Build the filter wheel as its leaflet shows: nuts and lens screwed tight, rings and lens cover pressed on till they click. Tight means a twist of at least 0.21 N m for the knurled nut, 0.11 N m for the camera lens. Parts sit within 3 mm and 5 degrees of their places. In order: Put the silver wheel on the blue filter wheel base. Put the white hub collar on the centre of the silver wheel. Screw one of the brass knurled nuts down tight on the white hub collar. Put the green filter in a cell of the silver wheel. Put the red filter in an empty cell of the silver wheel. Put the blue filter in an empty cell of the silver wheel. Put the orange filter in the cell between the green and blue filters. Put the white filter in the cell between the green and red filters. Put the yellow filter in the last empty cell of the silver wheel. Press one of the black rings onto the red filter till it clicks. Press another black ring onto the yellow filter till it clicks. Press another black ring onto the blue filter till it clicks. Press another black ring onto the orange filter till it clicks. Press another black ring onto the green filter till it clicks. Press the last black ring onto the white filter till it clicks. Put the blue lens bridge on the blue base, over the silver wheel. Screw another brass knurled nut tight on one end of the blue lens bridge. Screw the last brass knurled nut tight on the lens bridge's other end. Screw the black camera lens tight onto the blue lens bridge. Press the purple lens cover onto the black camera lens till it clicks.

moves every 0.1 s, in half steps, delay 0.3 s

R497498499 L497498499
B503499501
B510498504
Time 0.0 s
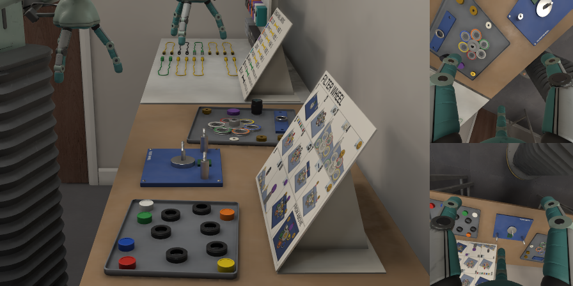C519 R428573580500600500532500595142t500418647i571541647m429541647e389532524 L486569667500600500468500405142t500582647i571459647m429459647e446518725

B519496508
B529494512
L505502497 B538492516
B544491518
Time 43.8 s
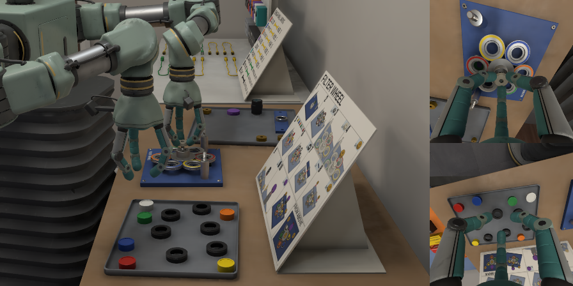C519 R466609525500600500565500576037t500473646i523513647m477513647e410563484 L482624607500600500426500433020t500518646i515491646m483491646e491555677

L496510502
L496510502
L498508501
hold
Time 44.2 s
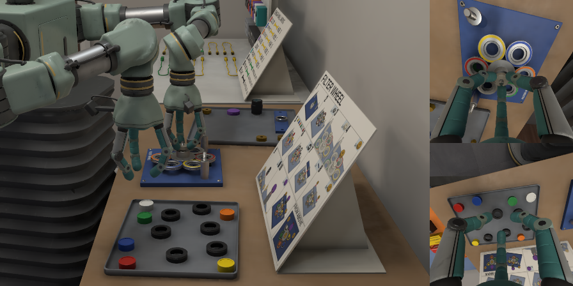C519 R466609525500600500565500576037t500473646i523513647m477513647e410563484 L482625608500600500426500433020t500518646i515491646m483491646e491557677

L499498503
hold
Li490507495m513506494
hold
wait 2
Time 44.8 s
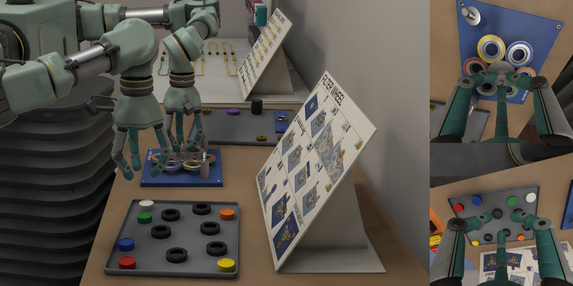C519 R466609525500600500565500576037t500473646i523513647m477513647e410563484 L482626607500600500426500433020t500518646i515491646m483492646e492557677

Lt500492497i491506496m511506495
Lt500497499i496503498m505502498
Lt500501500i500499500m499500500
Lt500502500i501499500m498499500
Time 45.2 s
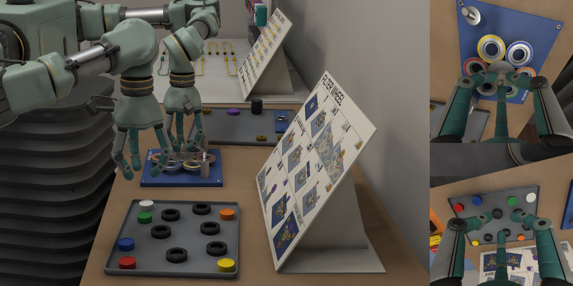C519 R466609525500600500565500576037t500473646i523513647m477513647e410563484 L482626608500600500426500433020t500518646i515491646m484491646e492557677

Lt500503500i502498500m497499500
Lt500504500i503498500m497498500
Lt500505500i504498500m496498500
Lm498498500
Li503499500
hold
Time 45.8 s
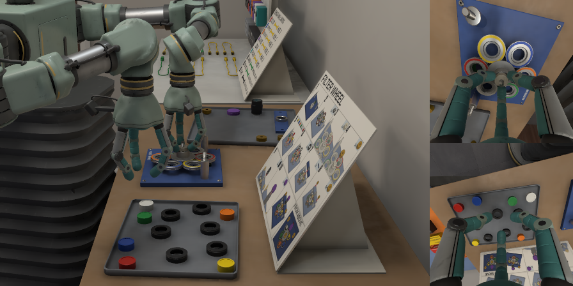C519 R466609525500600500565500576037t500473646i523513647m477513647e410563484 L482626608500600500426500433030t500523647i519488646m480489646e492557677

hold
L496490502
L497480504
L500462504500494500500
L506450508500486500500
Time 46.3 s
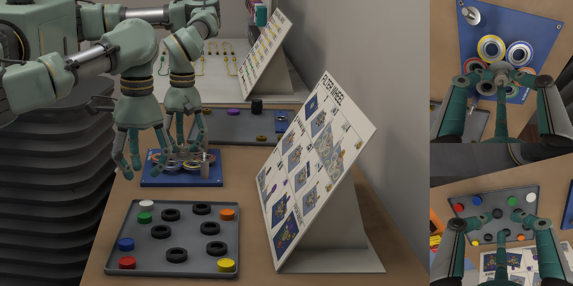C519 R466609525500600500565500576037t500473646i523513647m477513647e410563484 L482626608500600500426500433034t500525647i522487646m479488646e492557677

L524444522500470500500
L545446538500454500500
L569458555500438500500
L585470570500428500500
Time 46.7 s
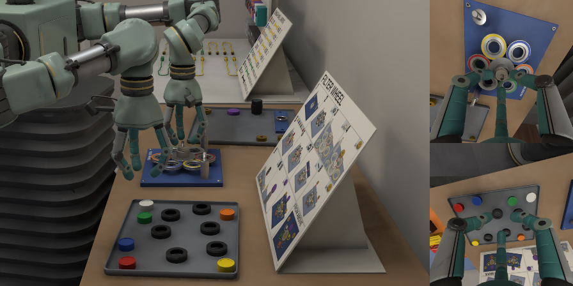C519 R466609525500600500565500576037t500473646i523513647m477513647e410563484 L483619608500600500430500428034t500525647i522487646m479488646e491553678

L596484578500422500500
L600494582502420499500
L603502583502420499500
L602506581502420499500
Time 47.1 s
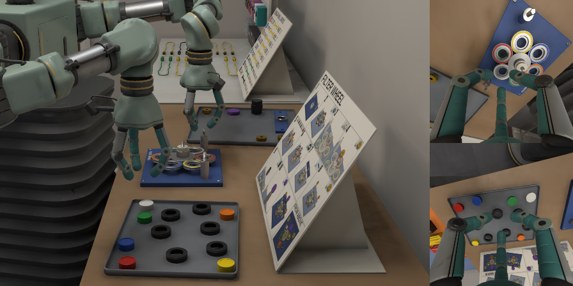C519 R466609525500600500565500576037t500473646i523513647m477513647e410563484 L496614618500600499462499407034t500525647i522487646m479488646e490550689

L602510581500420500500
L602514581500420500500
L600518582499420498500
L600520582501422497500
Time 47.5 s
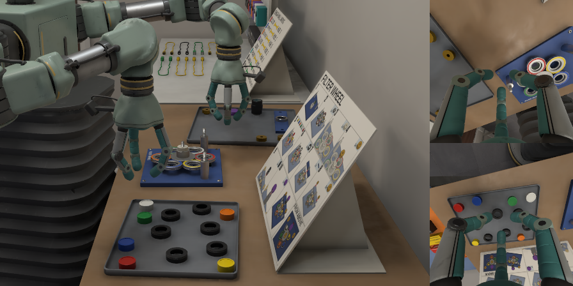C519 R466609525500600500565500576037t500473646i523513647m477513647e410563484 L514615631500600500507500400034t500525647i522487646m479488646e489552697

L599524580501422497500
L599526579502422499500
L591530571502426499500
L579532566502432499500
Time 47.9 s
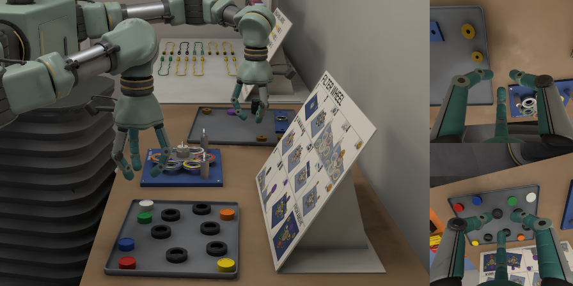C519 R466609525500600500565500576037t500473646i523513647m477513647e410563484 L533619645500600500556500417034t500525647i522487646m479488646e488556700

L560532551501446497500
L543528537499460498500
L523520520499476498500
hold
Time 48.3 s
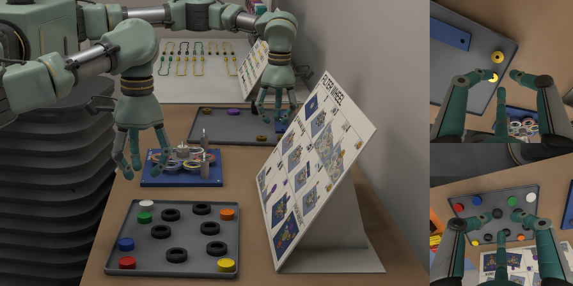C519 R466609525500600500565500576037t500473646i523513647m477513647e410563484 L545624655499600500581501441034t500525647i522487646m479488646e489560698

L500502504
hold
hold
hold
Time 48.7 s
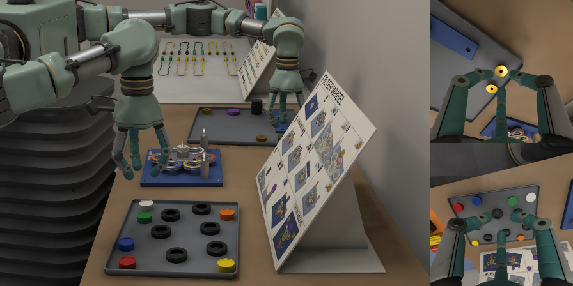C519 R466609525500600500565500576037t500473646i523513647m477513647e410563484 L549626657500600500586500450034t500525647i522487646m479488646e490562696

L496516502
L494532501
L494544501
L496540502
L496532502
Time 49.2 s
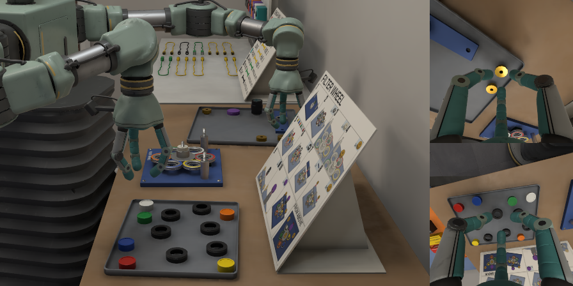C519 R466609525500600500565500576037t500473646i523513647m477513647e410563484 L549629657500600500586500449034t500525647i522487646m479488646e490564696

L496524502
L496518502
L496512502
L498506501
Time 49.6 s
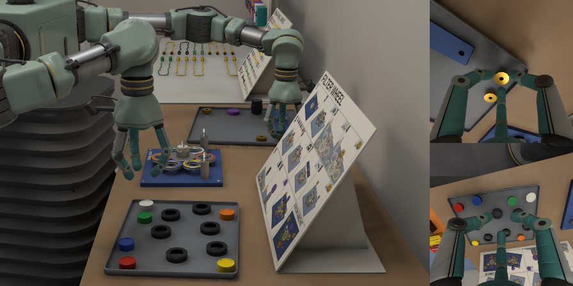C519 R466609525500600500565500576037t500473646i523513647m477513647e410563484 L548635657500600500586500450034t500525647i522487646m479488646e490567696

hold
hold
hold
Lt500496500i497502500m503502500
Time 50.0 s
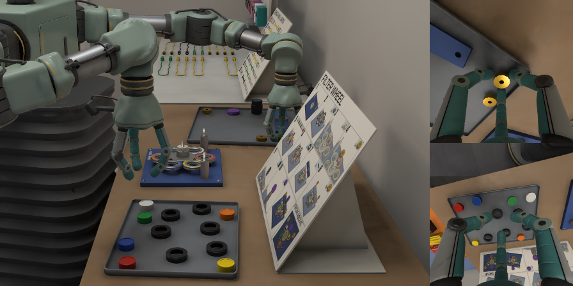C519 R466609525500600500565500576037t500473646i523513647m477513647e410563484 L548637657500600500586500449034t500525647i522487646m479488646e490568696

Lt500495500i496502500m504502500
Lt500495500i496502500m504502500
Lt500495500i496502500m504502500
Lt500499500i499501500m501501500
Lt500495498i494504497m507504497
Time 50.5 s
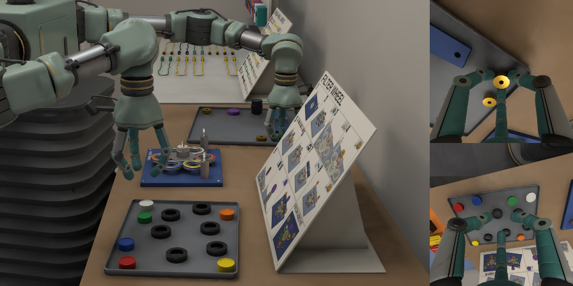C519 R466609525500600500565500576037t500473646i523513647m477513647e410563484 L548637657500600500586500449027t500521647i519489647m481489647e490568696

L496496502t500490495i488507493m512507493
L496488502t500487494i485509492m516509492
L496478500500498500500m515509492
L488470488500488500500i486508493
L476470474500478500500m514509493
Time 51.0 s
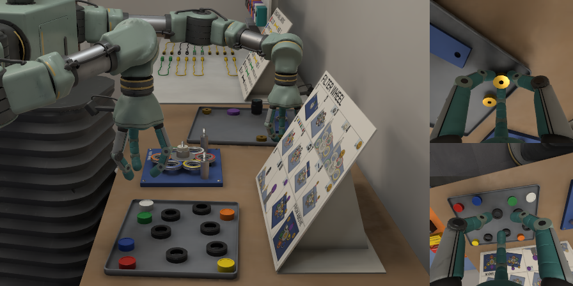C519 R466609525500600500565500576037t500473646i523513647m477513647e410563484 L548636657500600500586500449024t500519646i518490646m483490646e490568696

L459476453500462500500e502502495
L447484437500448500500
L435490421500436500500
L427492411500430500500
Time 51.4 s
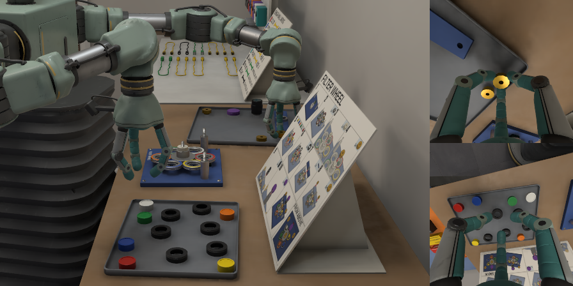C519 R466609525500600500565500576037t500473646i523513647m477513647e410563484 L544632652500600500593500462024t500519646i518490646m483490646e490566697

L423494406500426500500
L421496407500422500500
L421496407500422500500
L419490408500422500500
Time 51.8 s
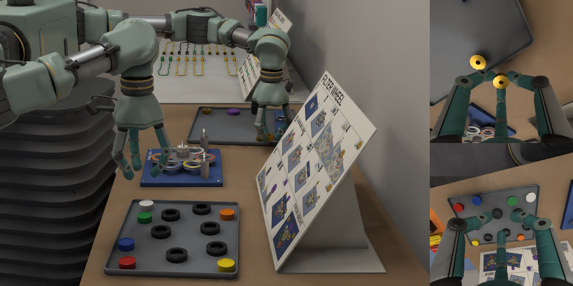C519 R466609525500600500565500576037t500473646i523513647m477513647e410563484 L534631639500600500600500495024t500519646i518490646m483490646e490568695

L417478412500424500500
L417464416500426500500
L415454421497426499500e504512449
L410452426498426501500e503508447
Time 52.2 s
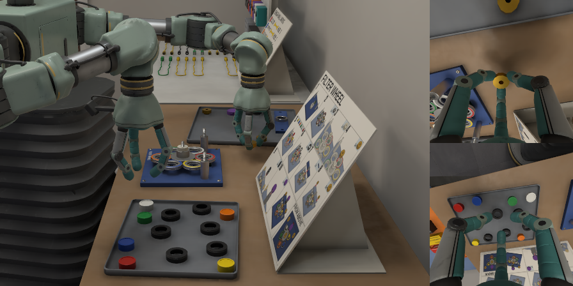C519 R466609525500600500565500576037t500473646i523513647m477513647e410563484 L521630624500600501592499539024t500519646i518490646m483490646e491571688

L405452433498426501500e502508445
L402454441500428500500
L400458455500430500500
L399462471500432500500
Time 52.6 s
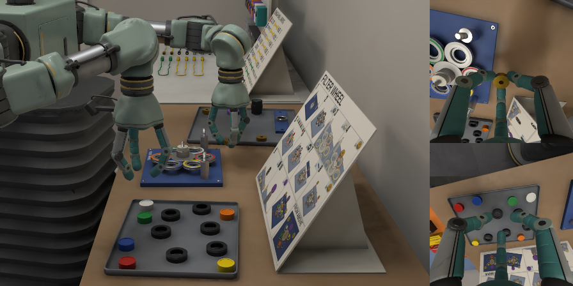C519 R466609525500600500565500576037t500473646i523513647m477513647e410563484 L507623611500600500568500573024t500519646i518490646m483490646e491572680

L408472489498438501500e499504480
L418482505498448501500e499506494
L438492515500460500500
L455498517501470502500
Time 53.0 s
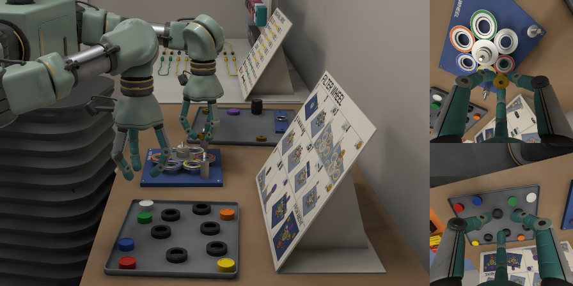C519 R466609525500600500565500576037t500473646i523513647m477513647e410563484 L490617605501600500535499594024t500519646i518490646m483490646e491573674

L475500512501482502500
Li486507493m513510492
hold
hold
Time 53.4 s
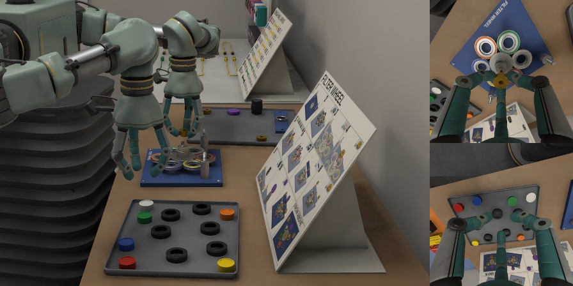C519 R466609525500600500565500576037t500473646i523513647m477513647e410563484 L482617607501600500516500599024t500519646i518490646m483490646e491574675

L497498504
L498500505
L496506506
L498508505
L497510504
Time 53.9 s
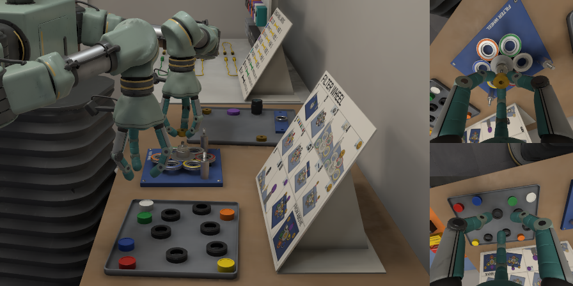C519 R466609525500600500565500576037t500473646i523513647m477513647e410563484 L481617607500600500515500599024t500520646i517490646m483490646e491575675

L499510503
L499510503m514508493
L499510503
L499510503
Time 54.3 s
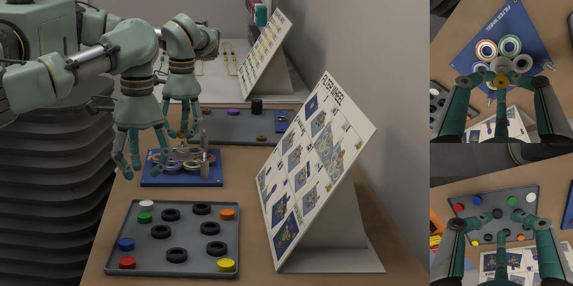C519 R466609525500600500565500576037t500473646i523513647m477513647e410563484 L481618608500600500515500599024t500520646i517490646m483490646e491576675

L498510501
L496510502
L496510502
L497510504
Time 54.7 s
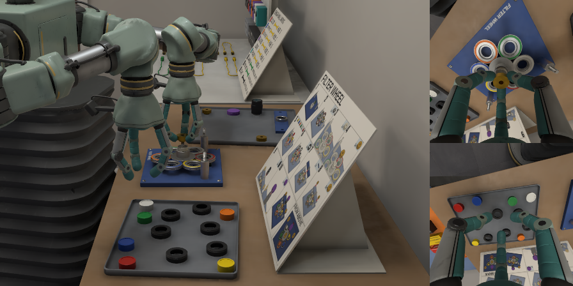C519 R466609525500600500565500576037t500473646i523513647m477513647e410563484 L482621608500600500515500599024t500519646i517490646m483490646e491577675

hold
L497498504
hold
hold
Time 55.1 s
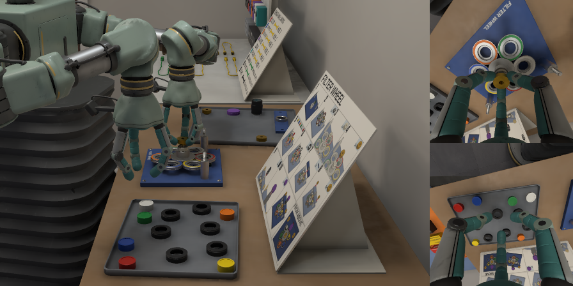C519 R466609525500600500565500576037t500473646i523513647m477513647e410563484 L482622608501600500515500599024t500519646i517490646m483490646e491578676

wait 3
L496498502498508501500
L498498501498546501500t500486493i484510492m517511491
L498498501498590501500t500485493i483510491m518511490
L499498503499624498500
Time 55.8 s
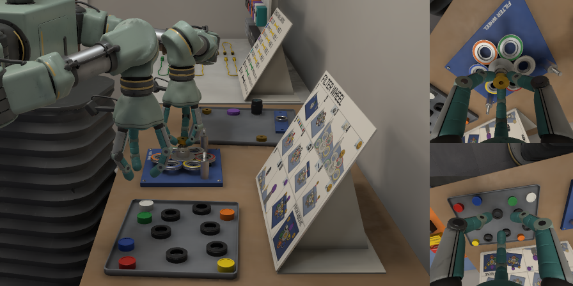C519 R466609525500600500565500576037t500473646i523513647m477513647e410563484 L482622608500600500516500599024t500519646i517490646m482490646e491578676

L499498503499638498500m519510490
L498498501499642498500i484511491
L500498500500642500500
L500498500500642500500
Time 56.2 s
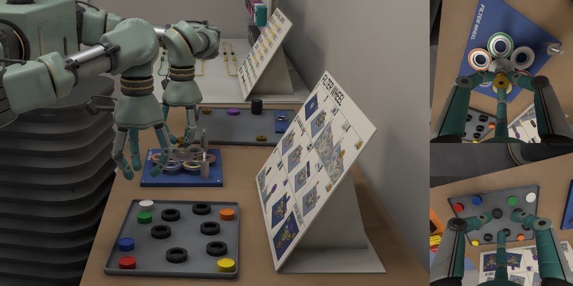C519 R466609525500600500565500576037t500473646i523513647m477513647e410563484 L482622608500600500568500574024t500519646i516489646m482491646e491573677

L500498500500642500500
L498498501499642498500e500464500
L498498501497644499500
L498498501497644499500
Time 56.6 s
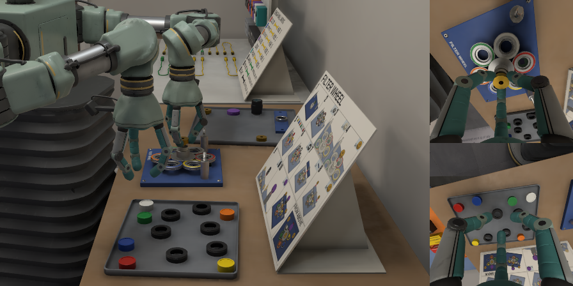C519 R466609525500600500565500576037t500473646i523513647m477513647e410563484 L482622608500600500600500491023t500519646i517490646m483490646e492565677

L498498501500644500500
L497498499500644500500
L497498499499642498500
L497498499499642498500
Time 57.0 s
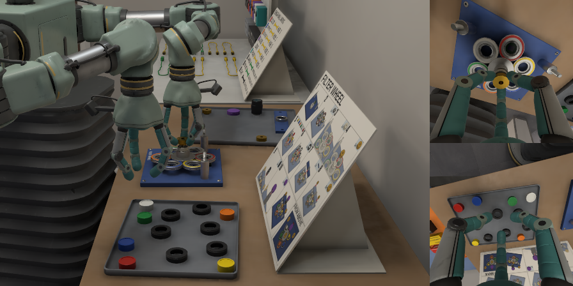C519 R466609525500600500565500576037t500473646i523513647m477513647e410563484 L482622608500600499561499421023t500519646i517490646m483490646e492559678

L497498499499644498500
L497498499500644500500
L497498499500644500500
L496498502498644501500e496480493
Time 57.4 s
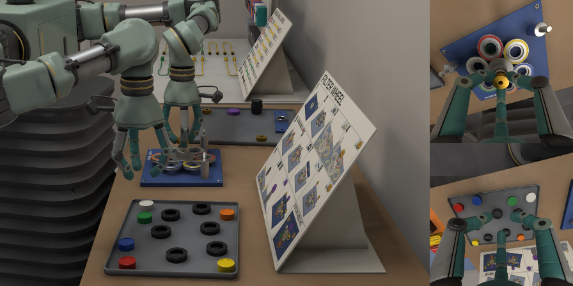C519 R466609525500600500565500576037t500473646i523513647m477513647e410563484 L482622607500600500484500401023t500518646i517489646m483489646e491552677

L496498502497644499500
L496498502497644499500
L496498502499644498500
L496498502500644500500
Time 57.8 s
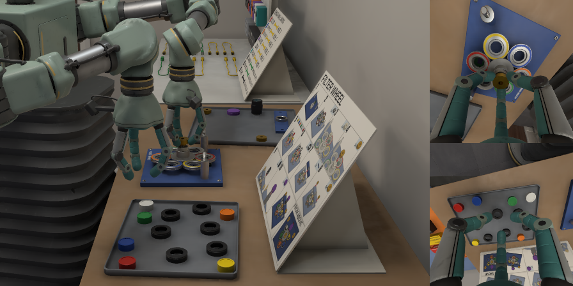C519 R466609525500600500565500576037t500473646i523513647m477513647e410563484 L481622607499600500423499436023t500518646i517489646m483490646e490548676

L496498502500644500500
L498498501500642500500
L496498502499636498500
L498498501499598498500
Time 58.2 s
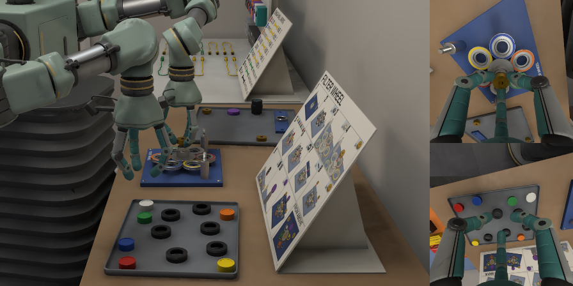C519 R466609525500600500565500576037t500473646i523513647m477513647e410563484 L481622608499600500403499522023t500519646i517489646m482490646e489543675

L496498502500554500500
hold
hold
hold
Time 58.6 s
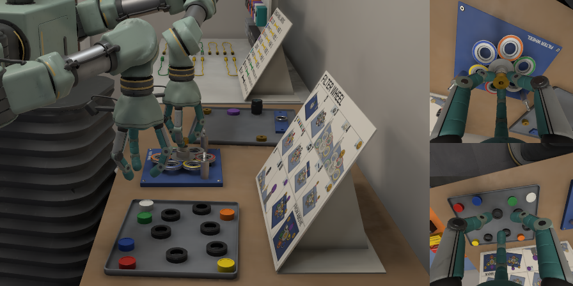C519 R466609525500600500565500576037t500473646i523513647m477513647e410563484 L481622608500600500427500568023t500519646i517489646m482490646e489540674

Lm519509490
Lt500493497i492506496m510505496
Lt500501500i499500500m500501500
L497498499500474500500t500502500i501499500m499500500
L498500501500430500500t500502500i502499500m498499500
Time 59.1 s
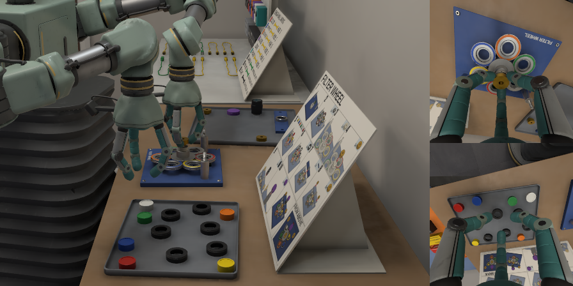C519 R466609525500600500565500576037t500473646i523513647m477513647e410563484 L481622608500600500428500569024t500519646i517489646m482490646e489540674

L498500501498390501500t500503500i503498500m498498500
L499500503498366501500t500503500i503498500m498499500
L499498503500358500500m498499500e508534507
L499498503500356500500m499500499
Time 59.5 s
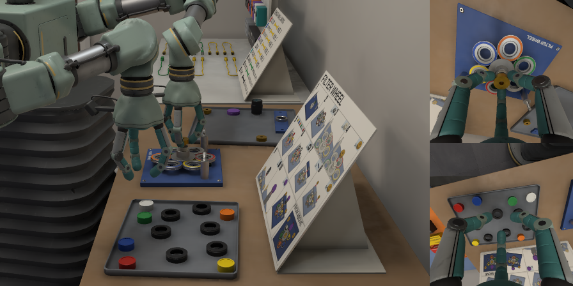C519 R466609525500600500565500576037t500473646i523513647m477513647e410563484 L481623607500600500415500552029t500522647i518488646m480488647e489542674

L499498503500356500500t500501500i501500500
L499498503500356500500t500501500i502500500
L499500503500356500500t500501500
L498498501500354500500t500501500
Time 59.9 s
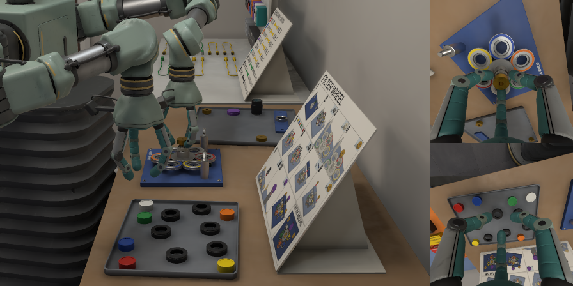C519 R466609525500600500565500576037t500473646i523513647m477513647e410563484 L481623607500600500403500475034t500524647i521487646m478487646e490547676

L497498504500354500500
L497498504500354500500
L497498504500356500500
L499498503500356500500
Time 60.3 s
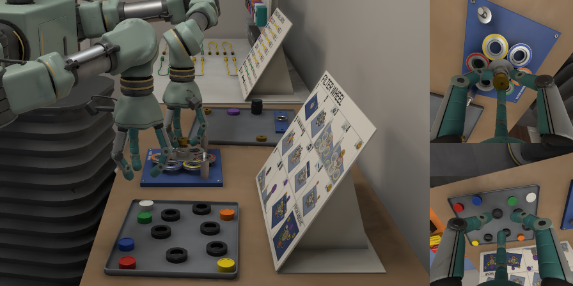C519 R466609525500600500565500576037t500473646i523513647m477513647e410563484 L482623607500600500462500407036t500526647i522487646m478487646e491551676

L498498501500356500500
L498498501501356502500
L498498501500356500500e503544501
L499498503500356500500
